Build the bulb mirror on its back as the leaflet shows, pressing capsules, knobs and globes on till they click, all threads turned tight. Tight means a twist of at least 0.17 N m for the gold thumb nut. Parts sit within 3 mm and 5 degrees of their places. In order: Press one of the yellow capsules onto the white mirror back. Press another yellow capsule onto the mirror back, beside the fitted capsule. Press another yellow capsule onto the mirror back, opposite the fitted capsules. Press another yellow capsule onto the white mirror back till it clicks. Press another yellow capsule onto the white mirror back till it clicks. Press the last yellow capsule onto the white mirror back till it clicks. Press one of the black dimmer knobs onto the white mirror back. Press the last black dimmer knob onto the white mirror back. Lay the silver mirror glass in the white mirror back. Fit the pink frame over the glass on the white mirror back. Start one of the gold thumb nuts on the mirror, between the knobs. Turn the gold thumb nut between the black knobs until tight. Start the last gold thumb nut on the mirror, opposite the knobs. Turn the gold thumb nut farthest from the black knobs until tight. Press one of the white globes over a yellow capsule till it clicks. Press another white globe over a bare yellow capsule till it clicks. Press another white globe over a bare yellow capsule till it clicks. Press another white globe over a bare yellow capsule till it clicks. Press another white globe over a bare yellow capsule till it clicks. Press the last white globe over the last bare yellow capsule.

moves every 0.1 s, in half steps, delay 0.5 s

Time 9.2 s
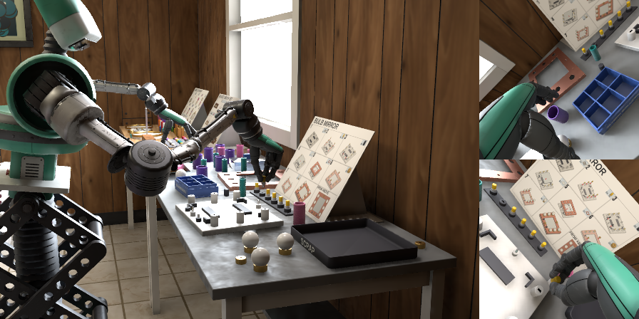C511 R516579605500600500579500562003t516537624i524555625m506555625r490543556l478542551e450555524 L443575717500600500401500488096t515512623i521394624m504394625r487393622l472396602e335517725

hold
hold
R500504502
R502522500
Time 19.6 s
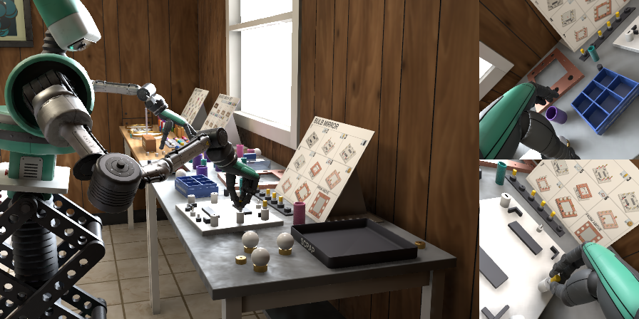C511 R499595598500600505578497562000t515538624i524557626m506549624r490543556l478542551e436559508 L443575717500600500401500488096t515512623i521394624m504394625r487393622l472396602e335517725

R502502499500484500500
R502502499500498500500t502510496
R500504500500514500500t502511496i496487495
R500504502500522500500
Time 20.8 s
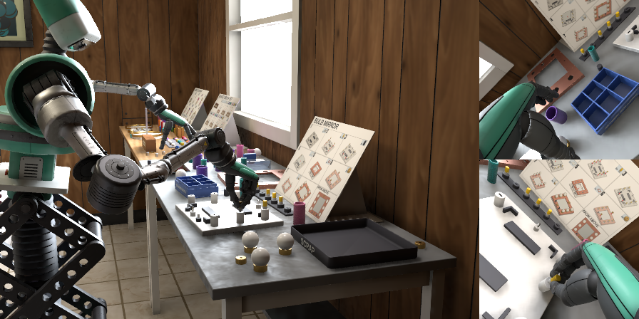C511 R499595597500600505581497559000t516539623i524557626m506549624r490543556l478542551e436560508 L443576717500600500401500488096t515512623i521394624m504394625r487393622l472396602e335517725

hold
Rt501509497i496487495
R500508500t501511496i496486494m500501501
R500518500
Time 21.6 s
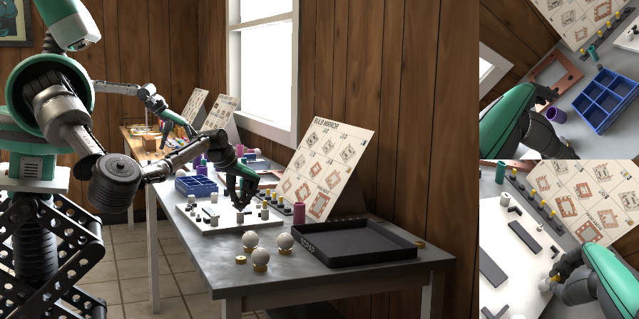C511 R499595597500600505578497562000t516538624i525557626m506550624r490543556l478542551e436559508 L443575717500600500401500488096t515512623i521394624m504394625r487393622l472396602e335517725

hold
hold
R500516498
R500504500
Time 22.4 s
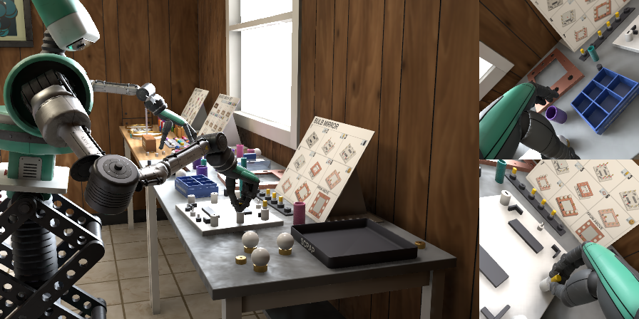C511 R499597597501600506578495562000t516538623i525556626m506546622r490543556l478542551e435560508 L443575717500600500401500488096t515512623i521394624m504394625r487393622l472396602e335517725

hold
R502498500t501509497i498494498m499498499
R502502500t500499500i500499500m500499500
R500498500i500501500m500501500
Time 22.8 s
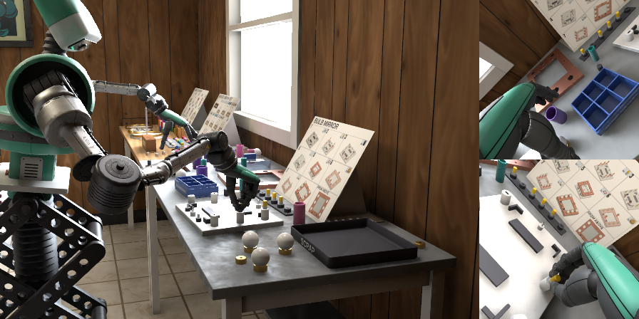C511 R499597597500600505578497562000t516538623i525556626m506547622r490543556l478542551e436560508 L443576717500600500401500488096t515512623i521394624m504394625r487393622l472396602e335517725

R500494500t500499500i500502500m501502500
R500478500t500499500i500502500m500503500
R501462504t500498499i500503499m500504500
R516454528498500500500t500491500i499508499m501516501r500498503l501498502
R534456555t500490500i499509499m500517502r500499503l500499502
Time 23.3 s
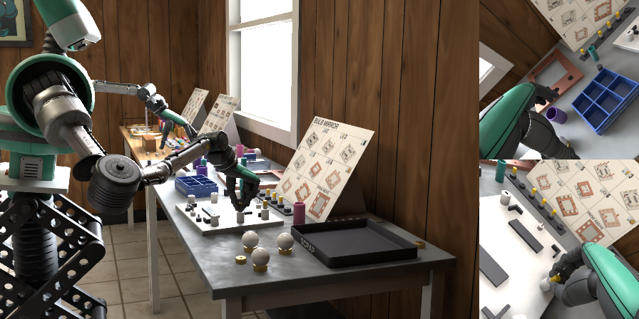C511 R499597597500600505578497562001t516536624i526557626m506547623r490543556l478542551e436560508 L443575717500600500401500488096t515512623i521394624m504394625r487393622l472396602e335517725

R548468575498502501500t500494501i499506500r500498506l500498505
R556482585r500500504
R559492590498500500500m500502501r500499503
R559500590496500499500r500500502l500500502
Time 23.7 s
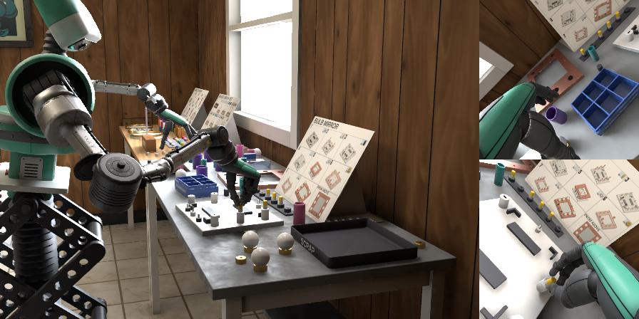C511 R500591598500600505578497562006t516534623i525560626m506551622r490543556l478542551e439559511 L443575717500600500401500488096t515512623i521394624m504394625r487393622l472396602e335517725

R559508590r500500502
R558518587499502498500r500500502l501500502
R555538583499502498500r500500502
R549554573499502498500l501500501
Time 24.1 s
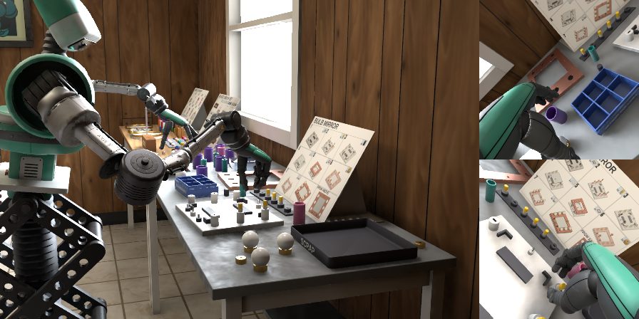C511 R511585614499600504579498561025t515526624i524568625m506566624r490541562l478540556e450559531 L443576717500600500401500488096t515512623i521394624m504394625r487393622l472396602e335517725

R538554558499502498500r500499501l500500501
R527542541499502498500r500499501
R516524520
hold
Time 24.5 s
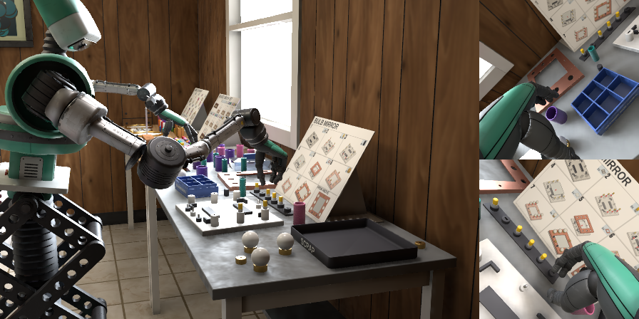C511 R525589635499600501579500561026t516527624i524568625m507567625r490541565l479539558e456554554 L443575717500600500401500488096t515512623i521394624m504394625r487393622l472396602e335517725

R500504498
hold
hold
hold
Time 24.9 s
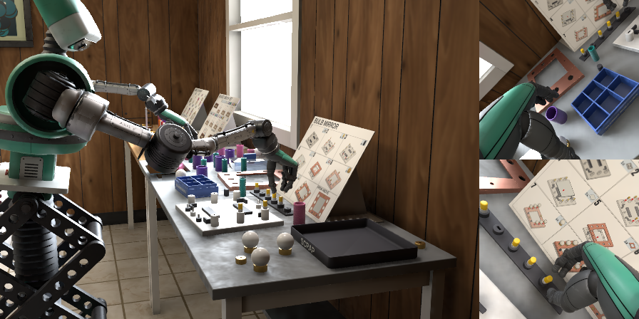C511 R532597644499600499580501560026t516527624i524568625m507567625r490540566l479539559e455550568 L443576717500600500401500488096t515512623i521394624m504394625r487393622l472396602e335517725

R498512500t499505500i499495500m500495500
R498524500502502500500
R498528500t500505500i500494500m500495500
R500520500500500500500t500505500i500495500m500495500
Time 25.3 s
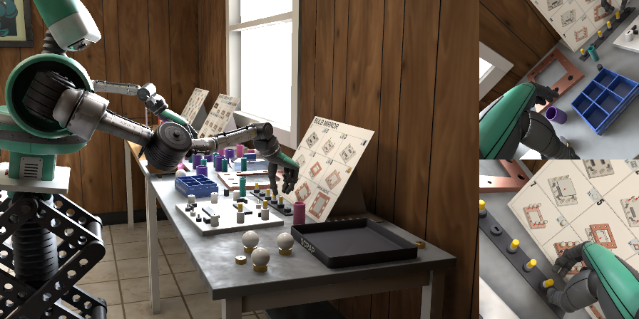C511 R532598644500600500580500560026t516527624i524568625m507567625r490540566l479539559e455551568 L443575717500600500401500488096t515512623i521394624m504394625r487393622l472396602e335517725

R500512500t500504500i500495500m500495500
Rt500504500i500494500m500495500
Rt500505500i500494500m500495500
Rt500503500i500494500m500495500
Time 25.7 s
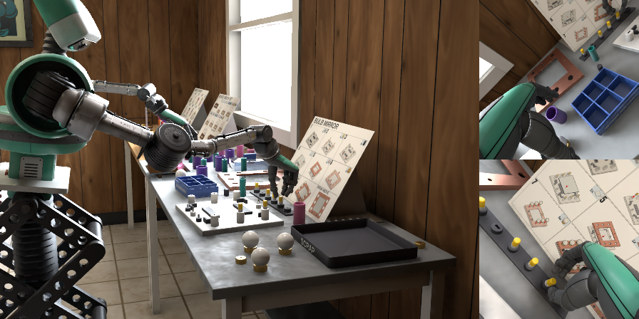C511 R532602644500600500580500560017t515531624i523563626m507563625r490540566l479539559e455552568 L443575717500600500401500488096t515512623i521394624m504394625r487393622l472396602e335517725

Rt500504499i499498499m500499499
Rt501509497i499496498m499497498r500500498l500500499
R500494498t502515495i498494497m499495497r500500497l501500497
R500486498t502515495i498493497m499493497r500500497
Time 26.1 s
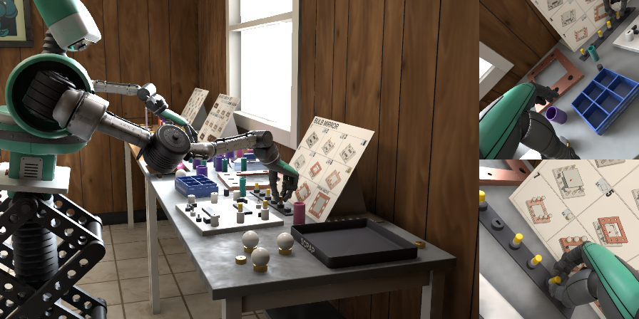C511 R532604645500600500580500560007t515535625i524557626m507557625r490540566l479539559e454552569 L443575717500600500401500488096t515512623i521394624m504394625r487393622l472396602e335517725

R500472500i498491497m500492497r500500497l501501497
R500466500r500500497
R500474500r500500497l500500498
Rt501514495r500500497l500500498
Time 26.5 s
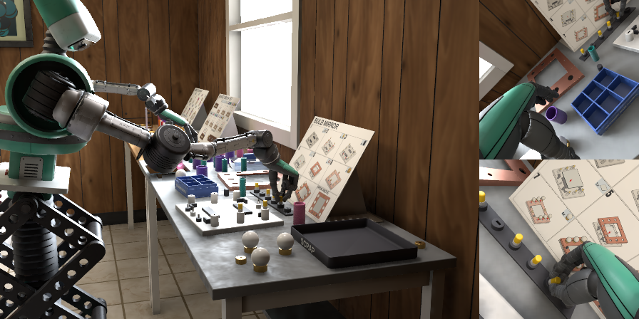C511 R532604645500600500580500560004t515537625i524556626m506556625r490540565l478539559e454552569 L443576717500600500401500488096t515512623i521394624m504394625r487393622l472396602e335517725

hold
Rr500501497l500501498
R496496501
R482482506
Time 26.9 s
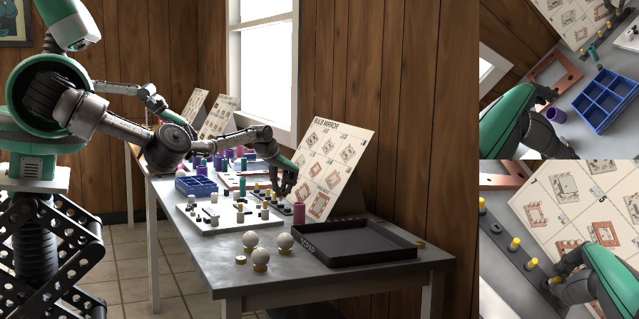C511 R532598644500600500580500560003t515537624i524556626m506555626r490540561l479540555e455551568 L443575717500600500401500488096t515512623i521394624m504394625r487393622l472396602e335517725

R465468510r499501499l500501499e503504480
R447456516500498500500
R431454521
R418468524500498502500m499493496r500502499l500500499
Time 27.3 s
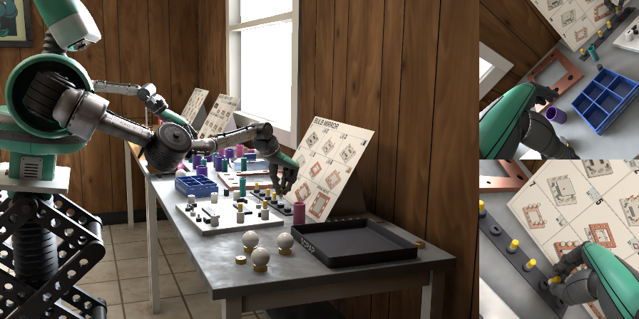C511 R532598644500600500580500560003t515537624i524555626m506555626r491541557l479541552e455551567 L443575717500600500401500488096t515512623i521394624m504394625r487393622l472396602e335517725

R411484529498496501500
R409496528
R414504527
R433512521500498502500
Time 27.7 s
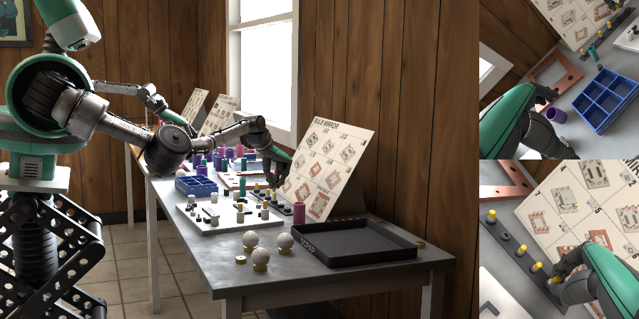C511 R523591647500600501580499560003t515537624i524555626m506555626r490541557l478542551e455553563 L443575717500600500401500488096t515512623i521394624m504394625r487393622l472396602e335517725

R456516514
R478512507
hold
hold
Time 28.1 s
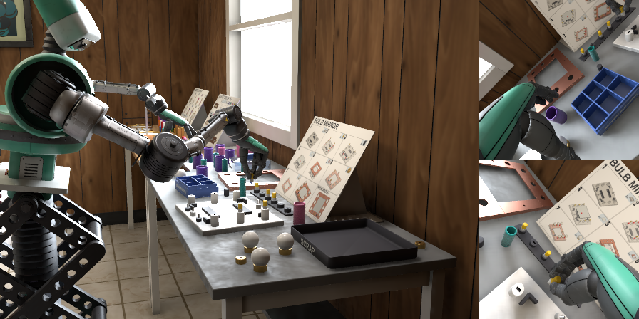C511 R504588653500600500579500562002t515538624i524555626m506555625r490543556l478542551e452558562 L443576717500600500401500488096t515512623i521394624m504394625r487393622l472396602e335517725

hold
R504512499499500496500
R507524497499500494500
R504526499
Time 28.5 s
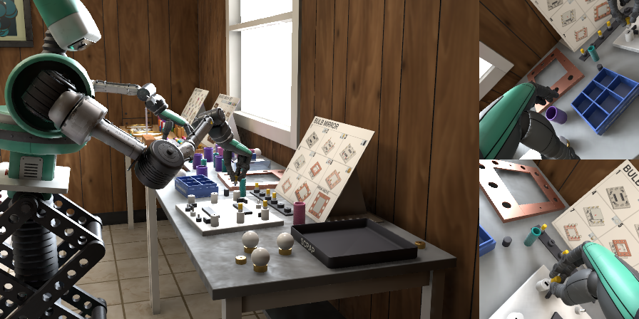C511 R496590656500600500578500562002t515538624i524555626m506555625r490543556l478542551e451561562 L443575717500600500401500488096t515512623i521394624m504394625r487393622l472396602e335517725

R502518499
R500510500
hold
hold
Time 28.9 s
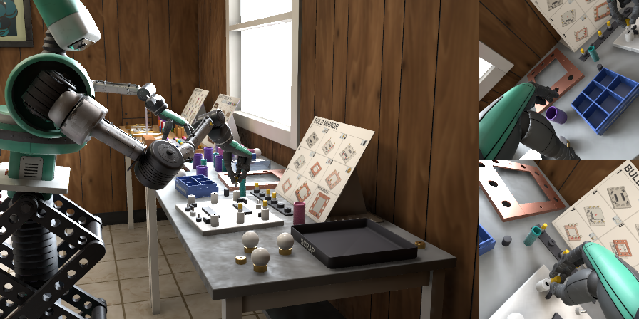C511 R497593656502600500578499562002t515538624i524555626m506555625r490543556l478542551e450561561 L443575717500600500401500488096t515512623i521394624m504394625r487393622l472396602e335517725

hold
Ri498490496m500495497
hold
R500498498
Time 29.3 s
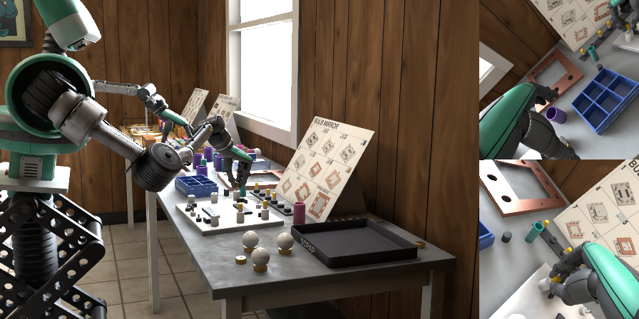C511 R497596656502600500578499562002t515538624i524555626m506554625r490543556l478542551e449562561 L443575717500600500401500488096t515512623i521394624m504394625r487393622l472396602e335517725

hold
hold
hold
R500508498t502518493i496489495m500492496
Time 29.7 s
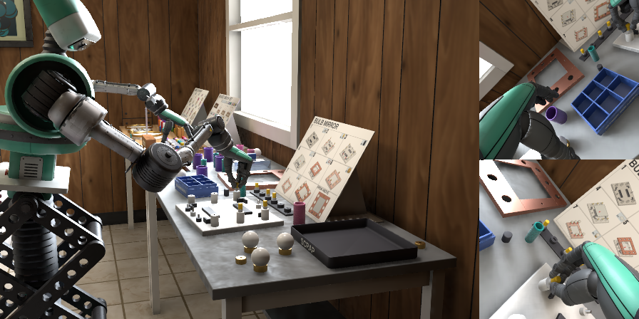C511 R497596656502600500578498562002t515538624i525555626m506555625r490543556l478542551e449562561 L443575717500600500401500488096t515512623i521394624m504394625r487393622l472396602e335517725

R500518498t502519492
R500522498i497488495
R500524498498500500500e500502498
R500528498
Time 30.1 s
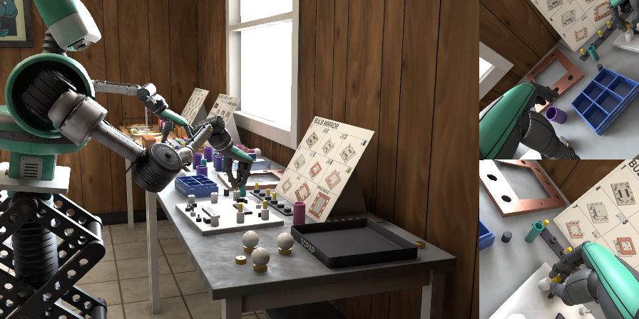C511 R497595656502600500578498562002t515538624i525555626m506555625r490543556l478542551e449562561 L443575717500600500401500488096t515512623i521394624m504394625r487393622l472396602e335517725

R500530498
R500528498i497491497m499492497
R500526498
R500516498
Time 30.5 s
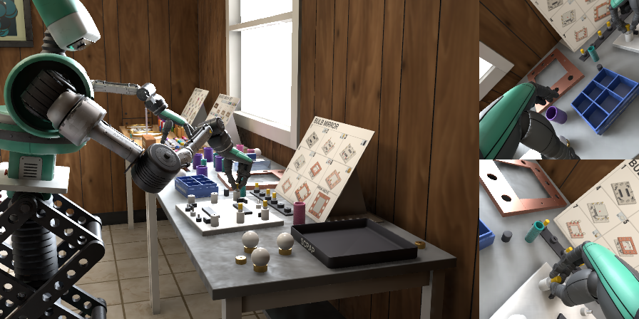C511 R497597656503600501578497563002t515538624i525554625m506554624r490543556l478542551e449563561 L443575717500600500401500488096t515512623i521394624m504394625r487393622l472396602e335517725

R500506498
R502498499
R502492499
R502492499
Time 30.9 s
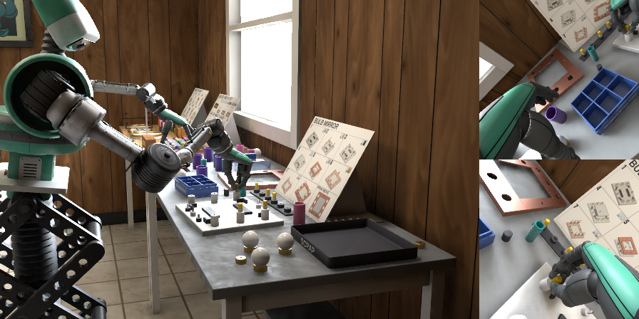C511 R497597656504600501578497563001t514538624i525553625m506553624r490543556l478542551e449563561 L443575717500600500401500488096t515512623i521394624m504394625r487393622l472396602e335517725

hold
hold
hold
hold
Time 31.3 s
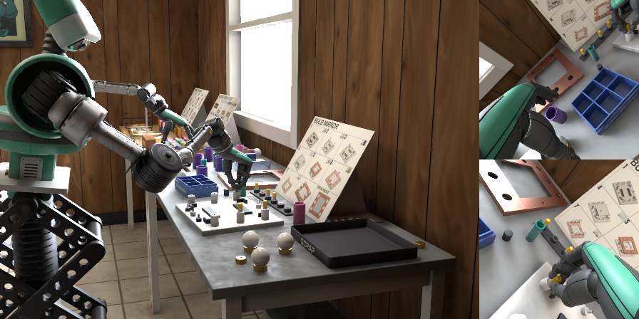C511 R497597656502600499578498563001t514538624i525554626m506553625r490543556l478542551e450562561 L443576717500600500401500488096t515512623i521394624m504394625r487393622l472396602e335517725

Lr500502500
Li501500500m501500500r500520501l501508504
Li502500500r501552487l503537506
Li502500500m502500500r502562457l507561486
Lr502540448l506552460
Lr502513462l504525456
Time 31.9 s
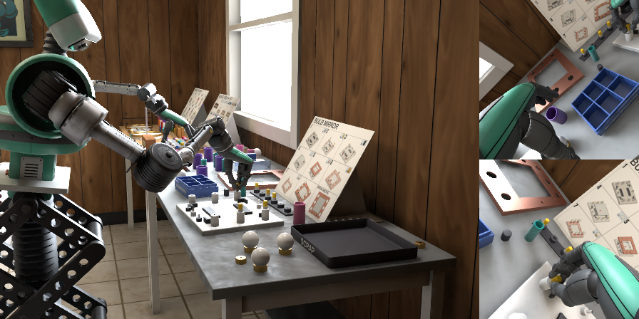C511 R497597655503600499578498562001t514538623i525555626m505553625r490543556l478542551e450562561 L443575717500600500401500488096t515512623i521394624m504394625r487394622l472396602e335517725

Lr501501488l500503475
Lr500500498l500500492
Rt503518493 L502500499t500498501i501506501m500503500r500500497l500500495
R498498500t502509497i498497498m500500498r500499502l500499501 L523506491500506500500t500492501i501511501m500508500
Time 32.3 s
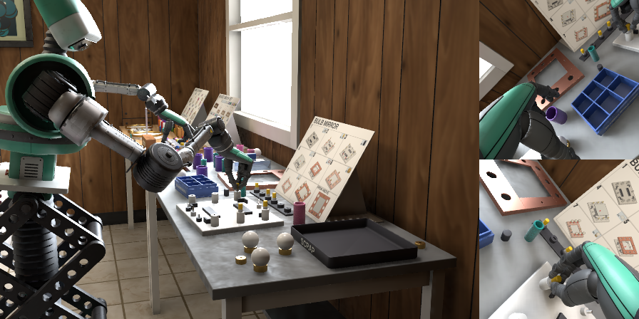C511 R497597655503600499578498562001t514538623i525555626m505553625r490543556l478542551e450562561 L443575717500600500401500488096t515512623i523394624m506394625r489460582l478458589e335517725

R498502500t501492500i500510500m501513500r500499504l501498505 L547514482500510500500t500489501i500514501m500512500
R500500500t501481501i499519500m501519500r500497507l500499506 L572520474500514500500t500488501i500512500m500512500
R500492500t501479501i500519500m501519501r500498507l501499507 L587524469500518500500t500488500i500511500m500512500
R500480500i499513500r500499505 L592526468500520500500t500488500i500511500m500512500
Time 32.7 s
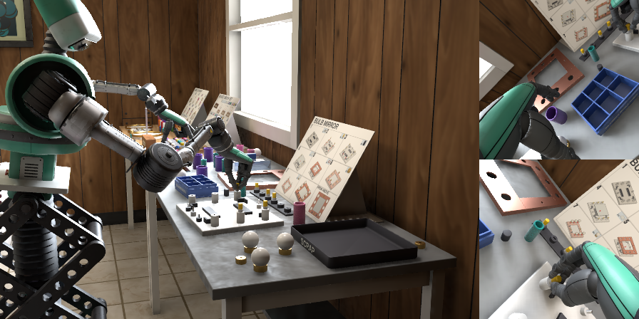C511 R497596655503600499578498563001t514538623i525555626m505553625r490543556l478542551e450562561 L444576717500600500401500488096t515512623i523396625m506394625r490460569l479461562e335517725

R499464494t500494500i499505499l501499503 L592524468500520498500t500488500i500511500m500512500
R499450467500502500500t500499500i499501500r500500502 L592524466500518498500t500488500i500512500m500512500
R499444434500504500500 L592524466500518498500t500489500i500512500m500512500
R498444411500504502500 L592524466502520499500t500490500i500506500m500511500e597514482
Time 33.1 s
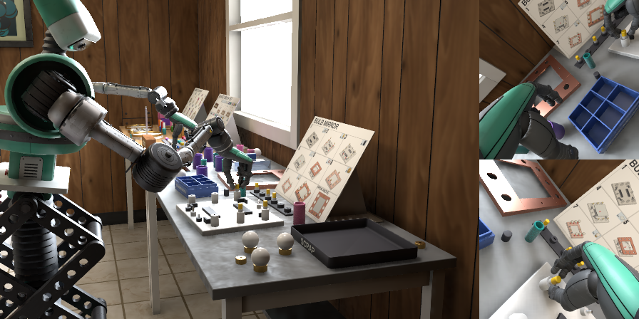C511 R497596656503600500578498563034t515523624i524572626m506571625r490540563l478540557e450562561 L458580712500600499400500499071t515497625i524413626m506409625r490460566l478461560e351520729

R498448401500506502500e506490419 L592524466502520499500t500491500i500504500m500505500e597512473
R500458395500506502500 L594524467500518498500t500497500m500504500
R499468391500506502500 L594526468500518498500m500501500
R498480387499506504500 L592526468500520498500t500494499i499504499m500505499r500499499l501500499
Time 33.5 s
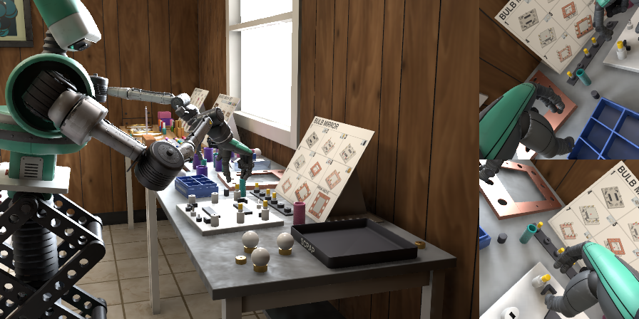C511 R497586649503600500579498561044t515517624i523576626m507576625r490540566l479539560e451561555 L477586706499600499401499513041t515483625i524428626m506425625r490460566l478461560e372525728

R498488385500506502500 L589524469500518498500t500498500i500501500m500501500r500499500l501500500
R498496385500506502500 L576520475501514496500
R498500385500506502500 L556516482501512496500
R498500385500506502500e454470399 L529506492i500499500
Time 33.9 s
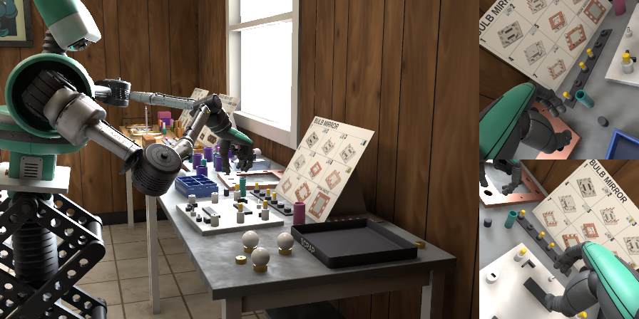C511 R497577627503600500582498558044t515517624i523576626m507576625r490540566l479539560e451560537 L498591698499600499404499527029t515476625i524432626m506432625r490460566l478461560e394529721

R496500384498506501500e449458400 L509500498
R496500386498506501500e443446402
R498500387500506502500
R500498385500506502500
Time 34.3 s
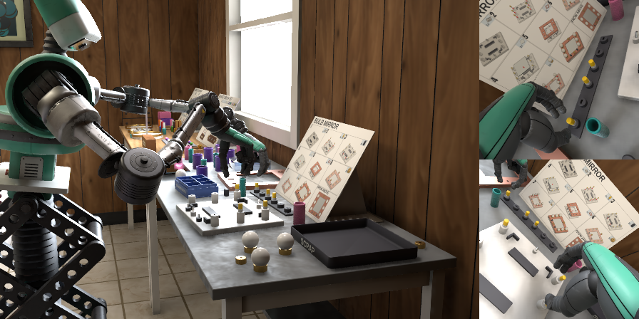C511 R496575603502600501584498554044t515517624i523576626m507576625r490540566l479539560e444558516 L514596693499600499408500539025t515474624i524433626m506433625r490459566l479461560e410534708

R500498387500506500500
R499498399500506500500
R498498413e453314471
R498496419500504500500e458342494
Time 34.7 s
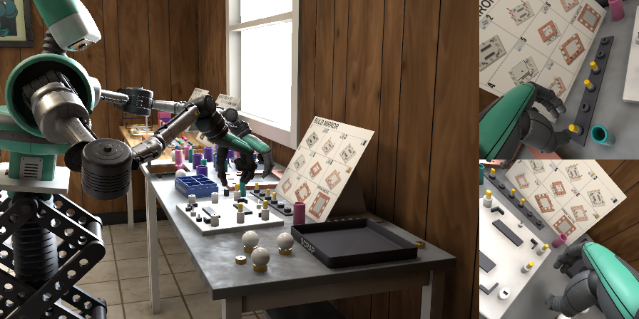C511 R496576578501600500586499550044t515517624i523576626m507576625r490540566l479539560e431546495 L515596692500600500408500539026t515474625i524433626m506433625r490459566l479461560e411534707

R502494422500506500500e462390505
R500498440e470436505
R501500469500502500500
R500500490
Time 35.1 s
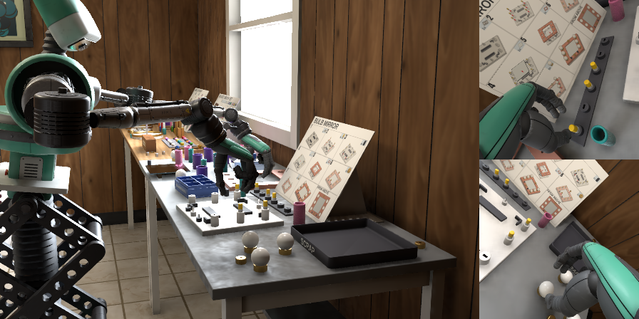C511 R495576557500600500588500548044t515517624i523576626m507576625r490540566l479539560e419513482 L515596692500600500408500539026t515474625i524433626m506433625r490459566l479461560e411534707

hold
hold
hold
hold
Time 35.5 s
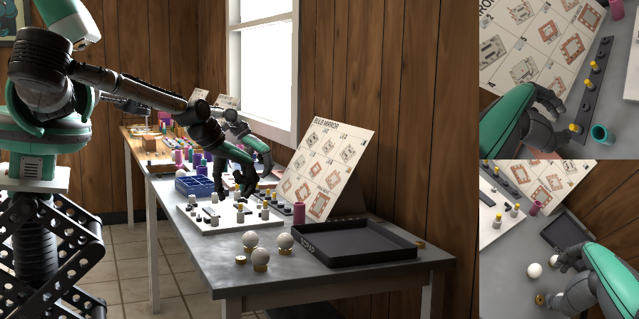C511 R495575544500600500589500545044t515517624i523576626m507576625r490540566l479539560e413497483 L515596693500600500408500539026t515474625i524433626m506433625r490459566l479461560e411534707

R498500501
hold
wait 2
L494518501t500494500i500505500m500505500
L489536502501500502500
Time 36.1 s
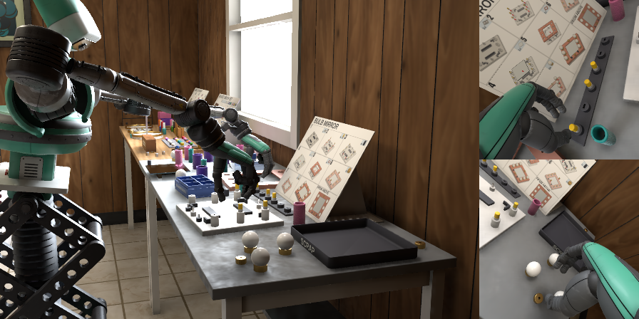C511 R495576544500600500589500545044t515517624i523576626m507576625r490540566l479539560e412497483 L515596692500600500408500539026t515474625i524433626m506433625r490459566l479461560e411534707

L491542502t500494500i500506500m500505500
L498534501t500495500i500506500m500505500
L498520501t500495500i500506500m500505500
Lt500495500i500506500m500505500
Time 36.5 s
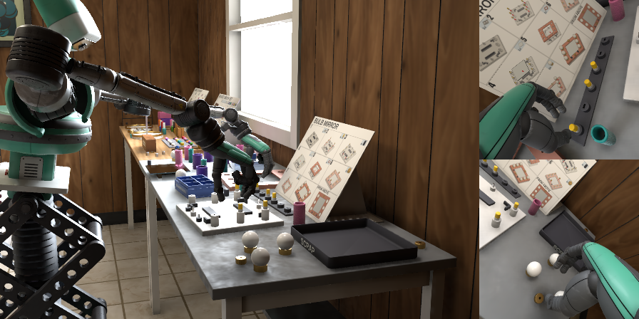C511 R495576544500600500589500545044t515517624i523576626m507576625r490540566l479539560e412497483 L514599693500600500408500539021t515471625i524435626m506435625r490459566l479461560e411534707

L500498500t500495500i500506500m500505500
Lt500499500i500501500m500505500
Lt500497499i499503499m500501499
Lt500491497i499505498m500502498r500500499l500500499
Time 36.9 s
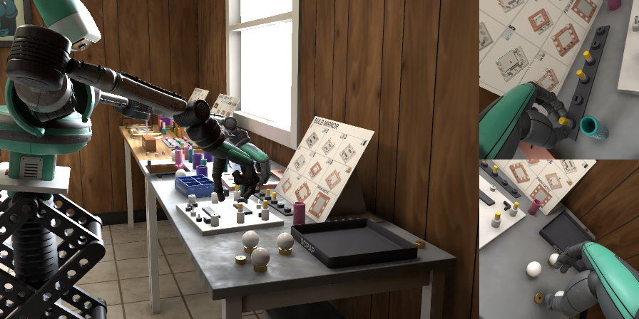C511 R495576544500600500589500545044t515517624i523576626m507576625r490540566l479539560e412497483 L513605693499600500408499539009t515465625i524441626m506441626r490459566l479461560e411538706

L500494500t501486495i499507497m500504497r500500497l500500497
L500486500e499488506
L500472500t501489497i498507498r500500497l501500497e498482508
L498466500m500505498r500500497l501499497e496482509
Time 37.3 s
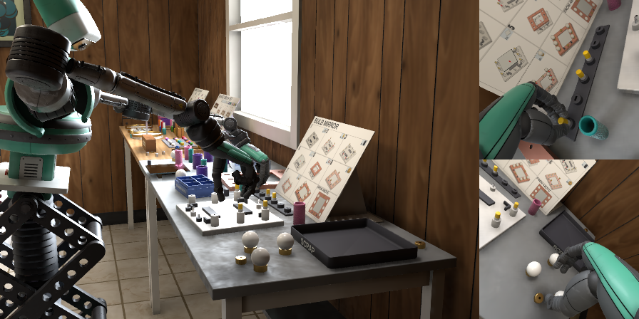C511 R495576544500600500589500545044t515517624i523576626m507576625r490540566l479539560e412497483 L513605693499600500408499539005t515465625i524444626m506445626r490459566l479461560e411538706

L498474500
Lr500500497l500500498
Ll500500498
Lt502489496r500500497l500500498
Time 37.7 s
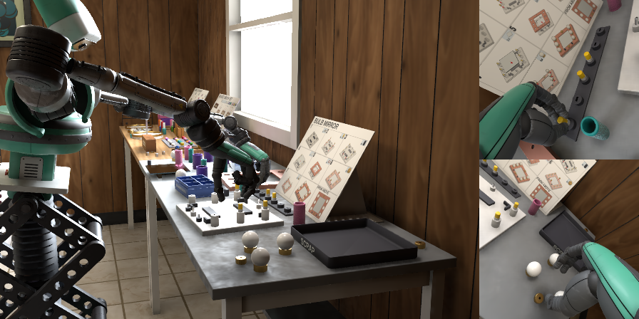C511 R495576544500600500589500545044t515517624i523576626m507576625r490540566l479539560e412497483 L513602693499600500408499539003t515462624i525444626m506444625r490460563l479461557e410536707

L500496500
L495474495
L489448487r499499498l500499499
L477428474
L468424462
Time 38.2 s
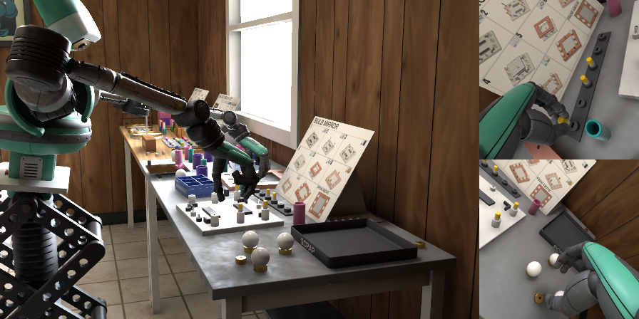C511 R495576544500600500589500545044t515517624i523576626m507576625r490540566l479539560e412497483 L513599693499600500408499539003t515463625i524445626m507444625r491460559l479460553e410534708

L454444444t502487496i498508497m499506497r500498499l500499499e468466532
L443472427498500500500t502486495i498509497
L437490419t502485495m499507497
L435498419i498509496
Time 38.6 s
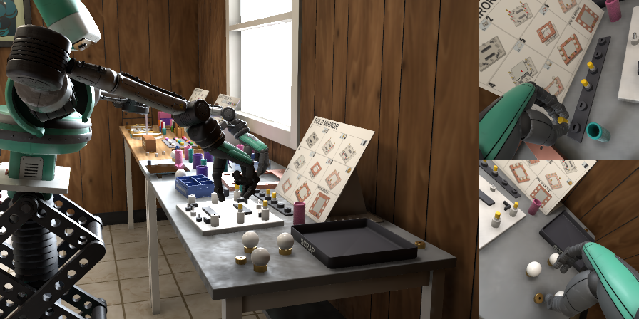C511 R495576544500600500589500545044t515517624i523576626m507576625r490540566l479539560e412497483 L512592691499600500408499539003t515463624i524444626m507444625r490459557l479460552e407530711

L435504419500500502500m500506497
L437510419
L440526424e493504503
L445540430e500510498
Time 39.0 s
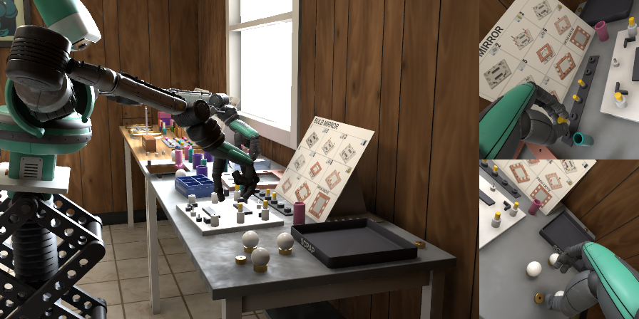C511 R495576544500600500589500545044t515517624i523576626m507576625r490540566l479539560e412497483 L501582678500600500408500539002t515462624i524445626m506445625r490457556l478459551e400525718

L457542445e503514497
L472536463
L486518482
L495506495
